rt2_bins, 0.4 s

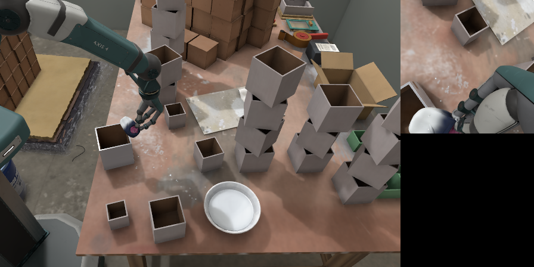R 357 421 961, -32 -51 -80, 42 68 -60, 0, tips 12 36 124, 23 45 124, 5 49 126. Base. Camera 780 -154 1709, -23 63 -74, 91 42 8

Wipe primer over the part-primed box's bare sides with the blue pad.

0 100 116 128 129 127 226 255 128 128 128 128 128 128 128 128 128 128 128 128
